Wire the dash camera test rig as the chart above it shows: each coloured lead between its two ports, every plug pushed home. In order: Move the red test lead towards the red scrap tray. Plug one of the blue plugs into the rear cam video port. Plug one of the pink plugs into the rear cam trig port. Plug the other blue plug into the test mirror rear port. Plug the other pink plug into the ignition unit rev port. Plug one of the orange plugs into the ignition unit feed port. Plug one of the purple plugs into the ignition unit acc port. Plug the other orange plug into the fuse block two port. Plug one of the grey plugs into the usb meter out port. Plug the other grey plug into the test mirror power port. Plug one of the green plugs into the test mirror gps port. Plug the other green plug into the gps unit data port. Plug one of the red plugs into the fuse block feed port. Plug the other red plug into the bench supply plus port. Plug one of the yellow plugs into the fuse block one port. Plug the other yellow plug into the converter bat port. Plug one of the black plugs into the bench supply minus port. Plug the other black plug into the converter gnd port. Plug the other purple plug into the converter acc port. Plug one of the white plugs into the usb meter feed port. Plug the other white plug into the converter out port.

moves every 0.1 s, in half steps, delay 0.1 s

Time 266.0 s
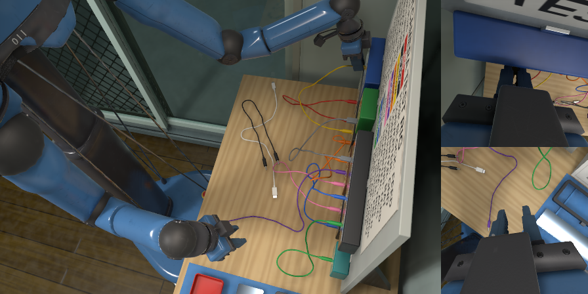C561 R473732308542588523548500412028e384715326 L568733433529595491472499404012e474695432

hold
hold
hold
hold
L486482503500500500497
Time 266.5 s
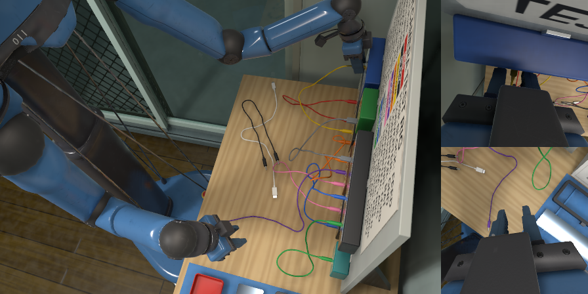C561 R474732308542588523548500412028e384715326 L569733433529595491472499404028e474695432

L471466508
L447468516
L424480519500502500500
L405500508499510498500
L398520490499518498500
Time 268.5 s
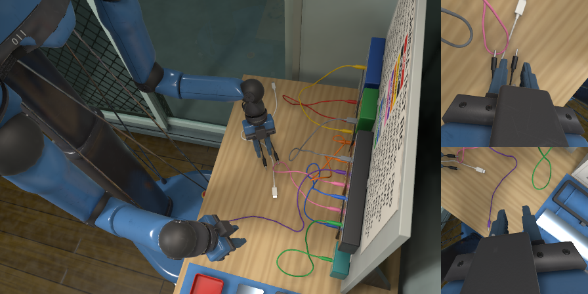C561 R473732308542588523548500412028e384715326 L491780386508589455401500484025e409715430

L499540498
L500530500500500500500
L500524500
L500512500
hold
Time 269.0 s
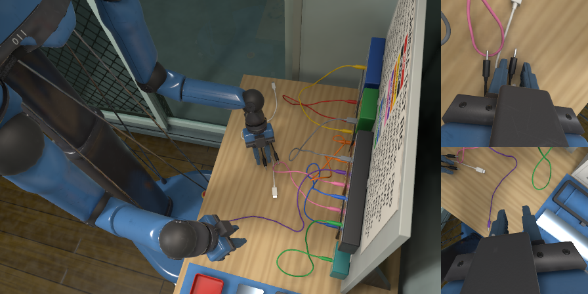C561 R474732308542588523548500412028e384715326 L491788386508589454401500484025e411715430

hold
L498500501500500500475
hold
hold
hold
hold
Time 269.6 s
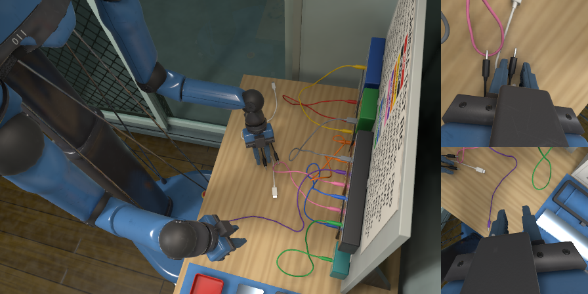C561 R474732308542588523548500412028e384715326 L491788386508589454401501484011e411715430

hold
hold
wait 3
L500474500
L501448502500498500500
L502424512503492501500
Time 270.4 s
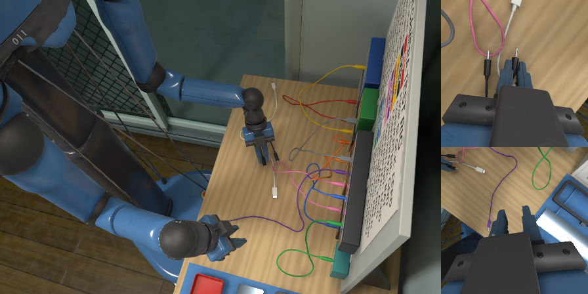C561 R474732308542588523548500412028e384715326 L491783386508589454401501483011e409715430

L502408526506482503500
L499402541511468503500
L498404557513458504500
L499406568513450507500
L503410575511446508500
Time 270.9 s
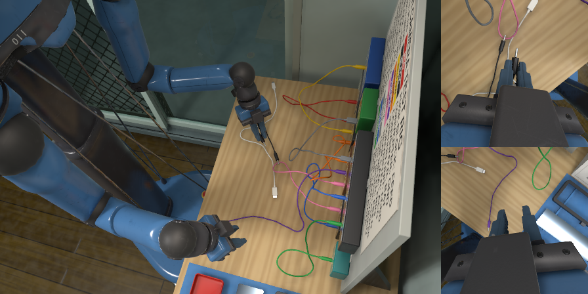C561 R473732308542588523548500412028e384715326 L491757399518593467412500453011e402714431

L509424588508444507500
L515438598505444504500
L518448605503444501500
L521458611502446499500
L523466614499448498500
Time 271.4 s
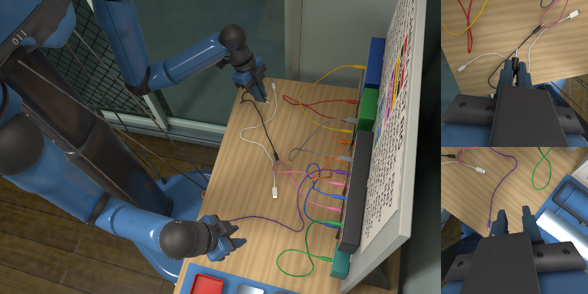C561 R474732308542588523548500412028e384715326 L494740426528594482447500416011e404714426

L526474615498450496500
L533488616499454494500
L543506610500460491500
L560526595499468489500
L575542576501478488500
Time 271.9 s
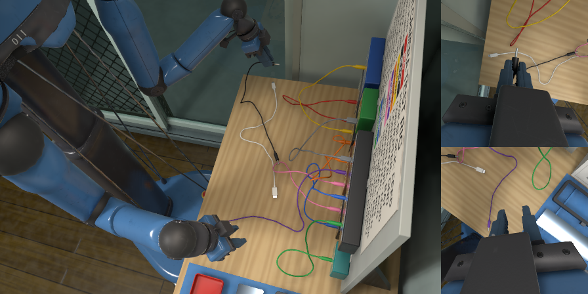C561 R473732308542588523548500412028e384715326 L505739455540592492483499402011e415715427

L589550551502488490500
L599552526501498493500
L606550504499504494500
L606548488500508496500
L602546479501510497500
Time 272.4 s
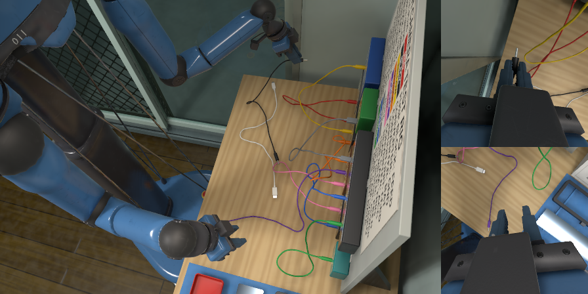C561 R474732308542588523548500412028e384715326 L532753460545589493484500401011e433714434

L597546475501512497500
L592544468499512498500
L585540465499512498500
L576534463502510499500
L567526461500508500500
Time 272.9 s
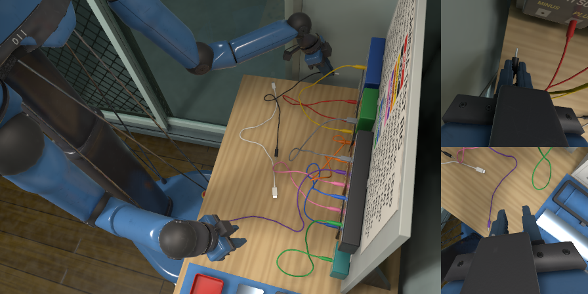C561 R474732308542588523548500412028e384715326 L556764452544589488474500403011e453708438

L552516457
L539508457499502498500
L526504464
L516500474
L508498485
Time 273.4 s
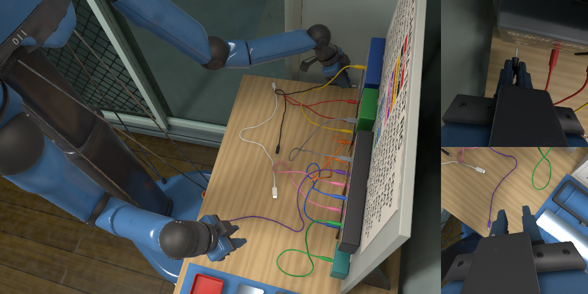C561 R474732308542588523548500412028e384715326 L566767442545589487472500404011e462704436

hold
hold
hold
L501500502
L503502501
L504500500501500502500
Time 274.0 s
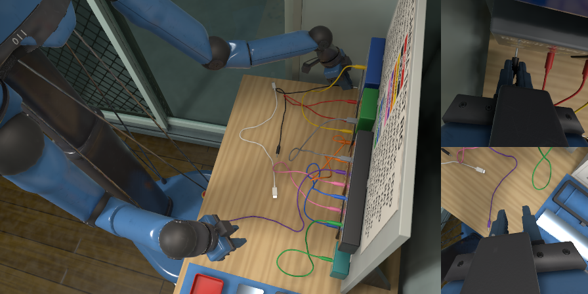C561 R474732308542588523548500412028e384715326 L566767441545588487472500404011e462703436

L506500499
L510500497
L512498496
L516498496
L514498497
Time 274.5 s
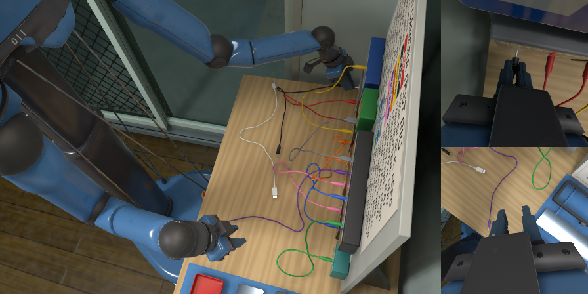C561 R473732308542588523548500412028e384715326 L568767441544589487472500404011e465702436

L516498496
L516498496
L516496496501500497500
L521496496
L524496494
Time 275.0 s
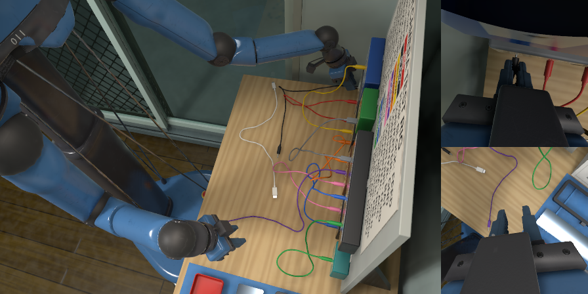C561 R473732308542588523548500412028e384715326 L570767440543589487471500404011e467700436

L526494493
L524496494
L528494492
L532494492
L537494492
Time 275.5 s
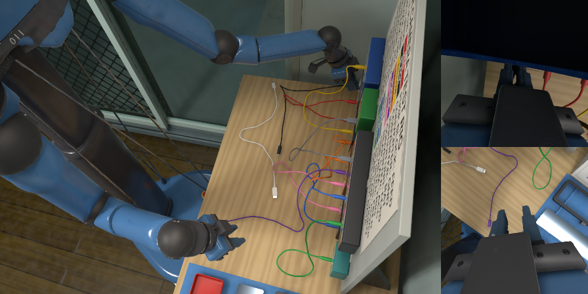C561 R473731309543587523548500412028e384715326 L571767440542590488472500404011e470698436

L503504501501500502500 B500500500
L500504500
hold
hold
hold
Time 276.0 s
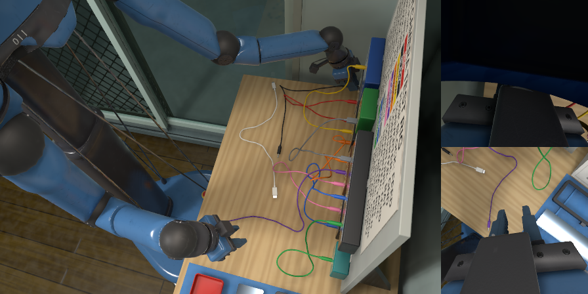C561 R474732308542588523548500412028e384715326 L571768440542590488472501404011e469699436

L502502499498500501500
L502502499498500501517
L500502500
hold
hold
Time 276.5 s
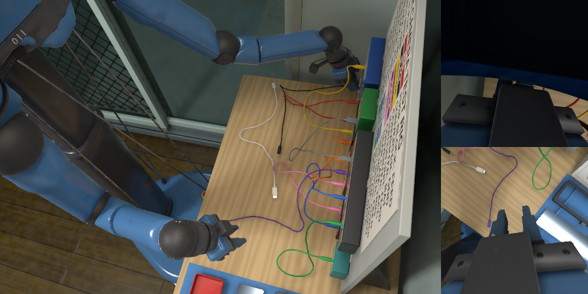C561 R473732308542588523548500412028e384715326 L571768440542590487471500404026e469699436

hold
hold
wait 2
L494488501501500502503
L486476503
L470470511500500500500
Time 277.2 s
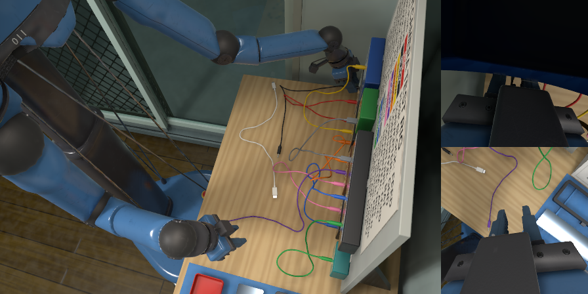C561 R474732308542588523548500412028e384715326 L570766440542590488471500404028e467700436

L453470518
L432478526499500498500
L416486534
L405486538499500498500
L399482536499502498500
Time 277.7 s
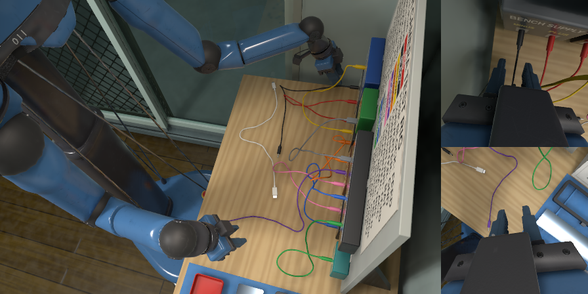C561 R474732308542588523548500413028e384715326 L553760447543589488472500404031e448710436

L393482524499510498500
L389486503500522500500
L399496462502546504500
L414508421502566508500
L429516397504578507500
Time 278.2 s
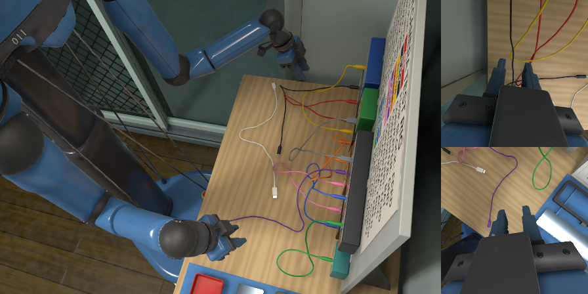C561 R473732308542588523548500412028e384715326 L525756445538590478448501414031e427714432

L437522391504584507500
L440526389505586506500
L443528390505588504500
L450536391504586503500
L462546396504580503500
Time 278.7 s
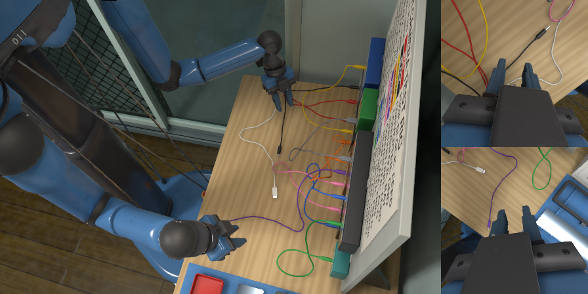C561 R474732308542588523548500412028e384715326 L509763416509593464403500476031e425715429

L478560410505566502500
L491570430504550500500
L499570458500532500500
L501560479500516500500
L501546493
